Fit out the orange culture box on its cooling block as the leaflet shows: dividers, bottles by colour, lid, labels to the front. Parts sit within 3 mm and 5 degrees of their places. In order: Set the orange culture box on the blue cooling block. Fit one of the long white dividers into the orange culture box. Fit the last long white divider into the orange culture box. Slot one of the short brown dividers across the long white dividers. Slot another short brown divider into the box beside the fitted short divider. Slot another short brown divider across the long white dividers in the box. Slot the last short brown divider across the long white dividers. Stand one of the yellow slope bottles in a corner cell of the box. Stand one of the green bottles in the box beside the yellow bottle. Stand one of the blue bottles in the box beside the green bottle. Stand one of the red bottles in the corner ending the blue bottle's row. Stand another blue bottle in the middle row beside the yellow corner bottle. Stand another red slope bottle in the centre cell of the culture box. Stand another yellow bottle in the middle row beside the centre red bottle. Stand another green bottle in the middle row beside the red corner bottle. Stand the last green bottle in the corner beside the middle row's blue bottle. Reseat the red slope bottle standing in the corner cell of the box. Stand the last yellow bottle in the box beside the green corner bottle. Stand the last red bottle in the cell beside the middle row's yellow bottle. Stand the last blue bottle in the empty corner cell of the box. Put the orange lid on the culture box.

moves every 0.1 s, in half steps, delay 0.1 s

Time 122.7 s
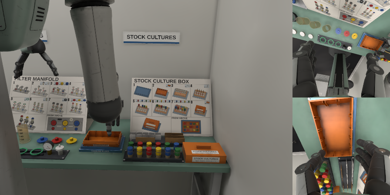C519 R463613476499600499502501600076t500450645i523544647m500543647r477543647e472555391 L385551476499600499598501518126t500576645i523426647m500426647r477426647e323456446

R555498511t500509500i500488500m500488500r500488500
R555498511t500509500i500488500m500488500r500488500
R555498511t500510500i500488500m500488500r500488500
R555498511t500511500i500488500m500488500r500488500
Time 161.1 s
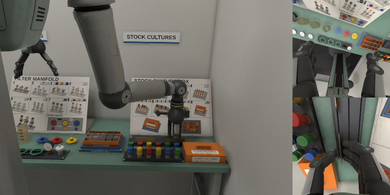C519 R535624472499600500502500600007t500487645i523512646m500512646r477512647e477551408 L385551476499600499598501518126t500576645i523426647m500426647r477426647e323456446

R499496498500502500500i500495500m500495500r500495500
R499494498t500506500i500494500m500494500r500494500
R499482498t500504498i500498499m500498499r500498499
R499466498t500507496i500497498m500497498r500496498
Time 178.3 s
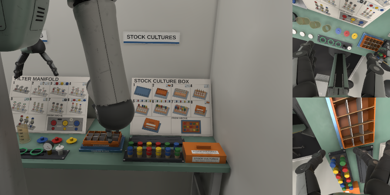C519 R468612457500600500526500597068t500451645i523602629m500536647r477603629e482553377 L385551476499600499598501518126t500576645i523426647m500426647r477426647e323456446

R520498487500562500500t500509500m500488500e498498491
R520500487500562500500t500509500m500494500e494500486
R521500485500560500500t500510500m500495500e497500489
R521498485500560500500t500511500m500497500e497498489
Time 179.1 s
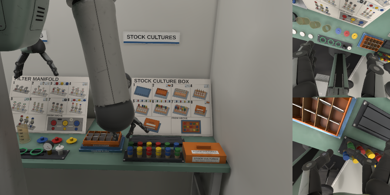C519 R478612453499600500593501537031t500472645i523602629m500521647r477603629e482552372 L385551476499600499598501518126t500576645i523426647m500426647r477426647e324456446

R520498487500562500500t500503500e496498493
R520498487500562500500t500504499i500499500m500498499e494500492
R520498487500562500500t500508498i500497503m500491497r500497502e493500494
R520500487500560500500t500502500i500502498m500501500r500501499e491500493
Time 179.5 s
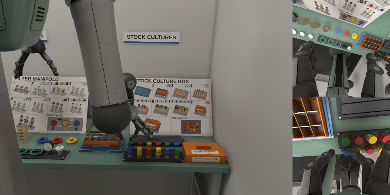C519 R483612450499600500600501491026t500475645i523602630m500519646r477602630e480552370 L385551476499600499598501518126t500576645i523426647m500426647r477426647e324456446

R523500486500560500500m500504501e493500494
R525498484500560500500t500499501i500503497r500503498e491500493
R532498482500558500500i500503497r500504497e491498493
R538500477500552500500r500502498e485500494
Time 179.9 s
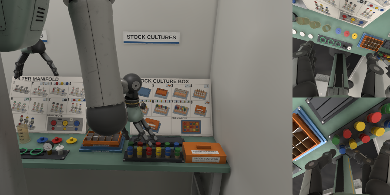C519 R488612448498600500585501447024t500478645i523601631m500519646r477601631e478552368 L385551476499600499598501518126t500576645i523426647m500426647r477426647e324456446

R535506479500532500500e473502494
R523510486501512498500e469502499
R510508493r500502498e482502503
R503502497e497500503
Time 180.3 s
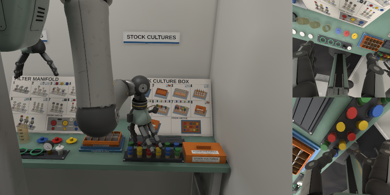C519 R495613444498600501569501427025t500478645i523600631m500520646r477601631e472552366 L385551476499600499598501518126t500576645i523426647m500426647r477426647e324456446

Re502500501
hold
hold
R501510498
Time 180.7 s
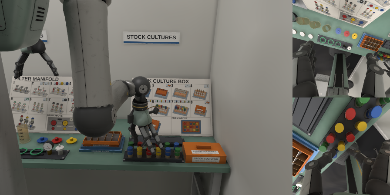C519 R495614444499600500569501427025t500478645i523600631m500520646r477601631e471552366 L385552476499600499598501518126t500576645i523426647m500426647r477426647e324456446

R501522496
R499526498
R499524498
R499514498
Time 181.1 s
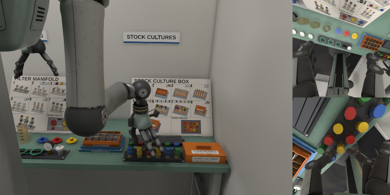C519 R496618444499600501569501427025t500478645i523600631m500520646r477601631e465553369 L385551476499600499598501518126t500576645i523426647m500426647r477426647e324456446

R499504498500500500500
hold
hold
R499498498500502500500t500502500i500502498m500499500r500502498
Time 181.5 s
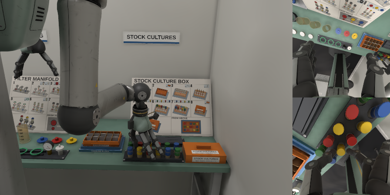C519 R495620444499600500569501427025t500478645i523600631m500520646r477601631e461553371 L385551476499600499598501518126t500576645i523426647m500426647r477426647e324456446

R499498498t500505500m500496500
R499498498500502500500t500505500
R501496498t500505500m500496500
R501486498t500501499m500498499
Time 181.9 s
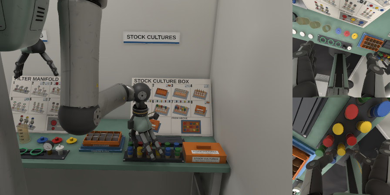C519 R495620444499600500568501427020t500480645i523600632m500519647r477600632e461553370 L385551476499600499598501518126t500576645i523426647m500426647r477426647e324456446

R501472498t500504498i500502498m500493497r500501499
R500450500t500507497i500498501m500488495r500498501
R500434500t500508497i500495504m500487496r500495504
R491442508t500508497i500494505m500488496r500494505
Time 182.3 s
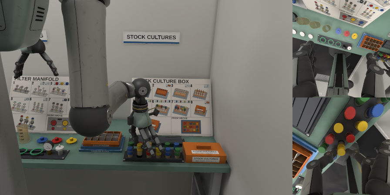C519 R495614444499600500568501426018t500481645i523598633m500517646r477598633e472552367 L385551476499600499598501518126t500576645i523426647m500426647r477426647e324456446

R479460521i500495503r500495503
R463478542i500497502r500497502
R450490560r500497502
R442496571500498500500i500495503r500494503
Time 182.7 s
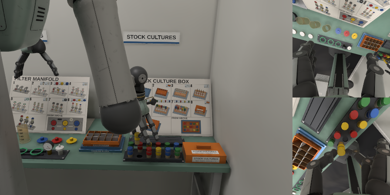C519 R491605449499600500568501426017t500482644i523590639m500517646r477590639e487550368 L385551476499600500598501518126t500576645i523426647m500426647r477426647e324456446

R439498574
R439498576
R439498574i500496502r500495503
R443498569i500496502r500494503
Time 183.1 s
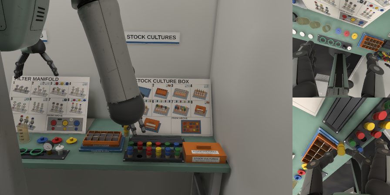C519 R479605465499600500568500427017t500482644i523586641m500517646r477584642e488552384 L385552476499600499598501518126t500576645i523426647m500426647r477426647e324456446

R450498559
R466504538i500496502r500497501
R483510516r500498501
R493506504
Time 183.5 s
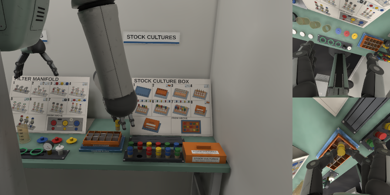C519 R468605478499600500568500427017t500482644i523582643m500517646r477579645e482553397 L385552477499600499598501518126t500576645i523426647m500426647r477426647e324455446

hold
hold
hold
R499514498499500498500t500507498i500498500m500490497
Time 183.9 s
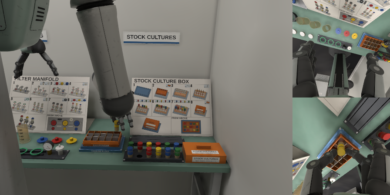C519 R468606479499600500569501427017t500482644i523580644m500517646r477578645e480553397 L385551476499600500598501518126t500576645i523426647m500426647r477426647e323455446

R499530498495500496500t500505498m500492497
R499540498497500497500t500504499i500499500m500493498r500501499
R499542498i500503499m500494498r500503498
R499532498t500503499i500505498m500495498r500506497
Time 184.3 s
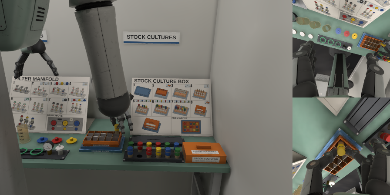C519 R468612479501600498569498427018t500482645i523578645m500517646r477578645e476554398 L385551476499600499598501518126t500576645i523426647m500426647r477426647e323456446

R499520498i500506497m500496499r500507497
Ri500506497r500507496
Rt500503499i500506497m500496499r500506497
R501500496i500506497r500505497
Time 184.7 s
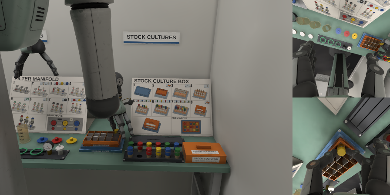C519 R467617479501600498569498427018t500482645i523584642m500518646r477585642e470554397 L385551476499600500598501518126t500576645i523426647m500426647r477426647e323455446

Rt500502500i500504497m500496499
Ri500503498r500503498
Rm500497499r500502499
R499500498500498500500t500501500i500500501m500499500r500499500
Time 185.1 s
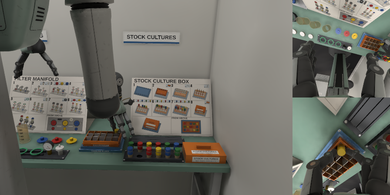C519 R467617479501600498569498427019t500481645i523590639m500518646r477590639e470554397 L385551476499600499598501518126t500576645i523426647m500426647r477426647e323456446

R501500498500496500500t500500499m500501500r500498501
hold
Rt500499500i500498501m500501500
Rt500499500i500500499m500502500
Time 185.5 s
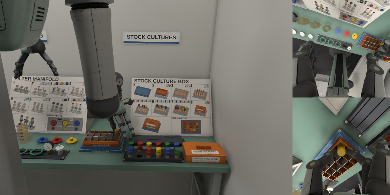C519 R467617479501600498570498428020t500481645i523590639m500518646r477589639e470554397 L385551476499600499598501518126t500576645i523426647m500426647r477426647e323456446

R499496498t500499500i500500499
R499486498t500499500i500500499
R501472498
R512468493t500499500i500506496r500507496
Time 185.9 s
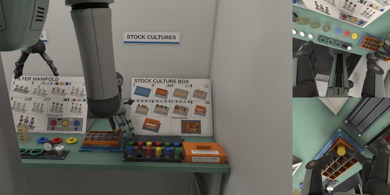C519 R467616479501600498570498428023t500480645i523589639m500520646r477589639e472554397 L385551476499600499598501518126t500576645i523426647m500426647r477426647e323456446

R528470483t500499500i500508495r500510493
R551482469t500499500i500509494r500510492
R570492458t500499500i500508494
R585498451i500506495
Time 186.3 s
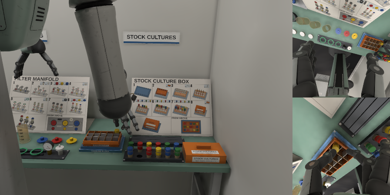C519 R474611475501600498570498428024t500479645i523596635m500520646r477596635e480554394 L385551476499600499598501518126t500576645i523426647m500426647r477426647e323455446

R589498450502500501500i500505496
R590498449
R588498448
R590498449500502500500
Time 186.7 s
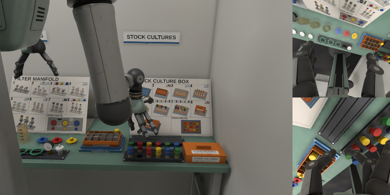C519 R493611465500600499570499428024t500478645i523603629m500520646r477596635e480554384 L385551476499600500598501518126t500576645i523426647m500426647r477426647e323455446

R591498449
R591498449502500501500
R590498447
R588498448
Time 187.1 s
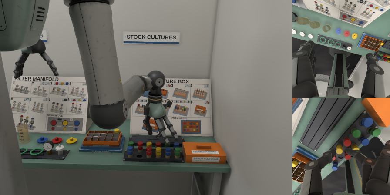C519 R513611454499600500569501428024t500478645i523603629m500520646r477596635e477554380 L385551476499600499598501518126t500576645i523426647m500426647r477426647e323456446

R584500453
R569504463500502500500
R550510471
R526520482
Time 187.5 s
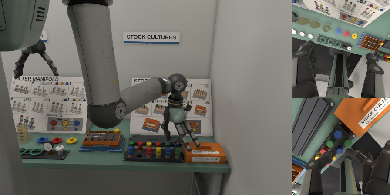C519 R531611445498600500569501428024t500478645i523603629m500520646r477596635e475554382 L385551476499600499598501518126t500576645i523426647m500426647r477426647e323456446

R507524491
R499514498
hold
hold
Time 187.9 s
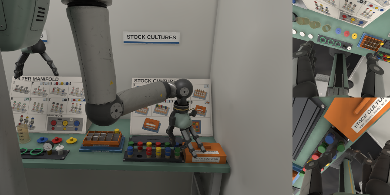C519 R534616442498600500569501427024t500478645i523603629m500520646r477596635e473555386 L385551476499600499598501518126t500576645i523426647m500426647r477426647e323456446

hold
R501506498
R501514498
R498518499
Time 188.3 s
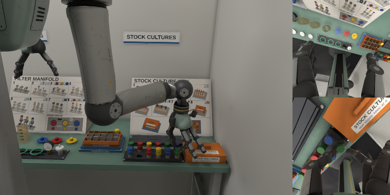C519 R535617442499600500569501427024t500478645i523603629m500520646r477596635e472555386 L385551476499600500598501518126t500576645i523426647m500426647r477426647e323456446

R498516499
R498508499
R499502498
hold
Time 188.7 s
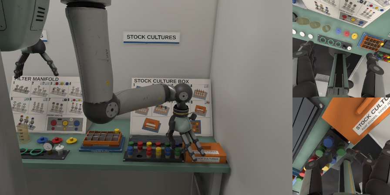C519 R534620443499600500569501427024t500478645i523603629m500520646r477596635e470555389 L385551476499600499598501518126t500576645i523426647m500426647r477426647e323456446

hold
Rt500501500r500507494
R499498498500502500500t500505500m500496500
hold
R499496498t500505500
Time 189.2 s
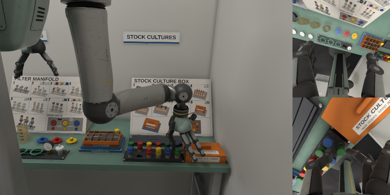C519 R534620443499600500568501427021t500480645i523603629m500519646r477600632e470555389 L385551476499600499598501518126t500576645i523426647m500426647r477426647e323456446

R499482498t500501500m500499500r500502498
R501464498t500503499i500499501m500494498r500500499
R501438498t500506497i500495504m500489496r500497503
R496422499t500508497i500492506m500487495r500494505
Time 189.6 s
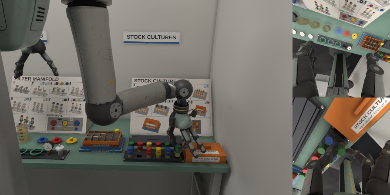C519 R535615443499600500568501427019t500481645i523602630m500518646r477600632e473555386 L385551476499600499598501518126t500576645i523426647m500426647r477426647e323456446

R484430506t500509497i500493506m500487496r500493505
R467452513i500494505r500493505
R438476526i500493505r500494504
R416492539r500493504
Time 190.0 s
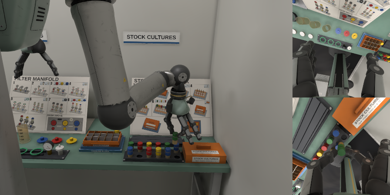C519 R530602445499600500568501427017t500482645i523595636m500517646r477592638e483553377 L385551476499600500598501518126t500576645i523426647m500426647r477426647e323456446

R404498545t500508497m500487495r500493504
R399498548i500495503r500493504e514498508
R399498548i500494503r500493504
R399498548
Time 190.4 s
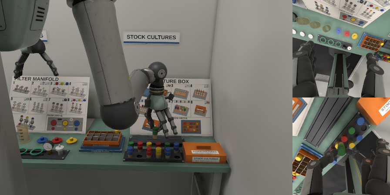C519 R509602455499600500568500427017t500482645i523588640m500517646r477585642e485552376 L385551476499600499598501518126t500576645i523426647m500426647r477426647e323456446

R399498548i500495503
R397498548502498501500i500495502r500498501
R399498548
R399498548
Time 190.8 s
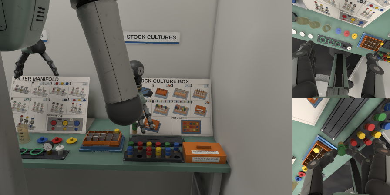C519 R487602466500600500569500427017t500482645i523581644m500517646r477580644e487552382 L385551476499600499598501518126t500576645i523426647m500426647r477426647e324456446

R399496546i500498501r500499500
R404498543
R423500536
R445506526r500498500
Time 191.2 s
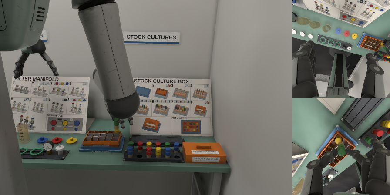C519 R466602476500600500569500427017t500482645i523578645m500517646r477579645e485553393 L385551476499600499598501518126t500576645i523426647m500426647r477426647e324456446

R470516512
R487524502
R497516497
hold
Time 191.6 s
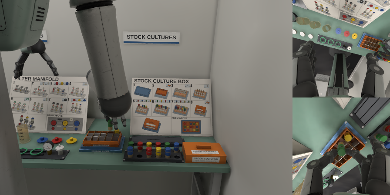C519 R460606479499600500569501427017t500482645i523578645m500517646r477577645e479553397 L385551476499600499598501518126t500576645i523426647m500426647r477426647e323455446

R501498498
hold
R501500498t500507498m500489496
R500512500496500499500t500505498m500491497
R498528501493500496500t500504499i500501499m500492498r500502500
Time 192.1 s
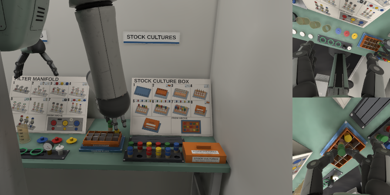C519 R460607479499600500569501427017t500482645i523578645m500517646r477577645e478553397 L385551476499600499598501518126t500576645i523426647m500426647r477426647e323455446

R498538501i500503498m500493498r500504499
R498542499t500503499i500506497m500494498r500506498
R499532496i500507497m500495498r500506497
R499518496i500507497r500506496
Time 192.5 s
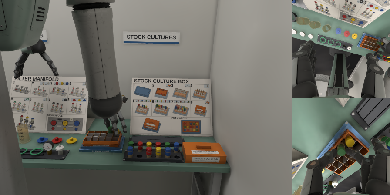C519 R460616480501600497569497428018t500481645i523581643m500518646r477582643e472554398 L385552477499600499598501518126t500576645i523426647m500426647r477426647e323456446

Rt500503499i500506497r500506496
R501502498i500505497r500505497
R501500498r500505498
Ri500503498m500496499r500504498
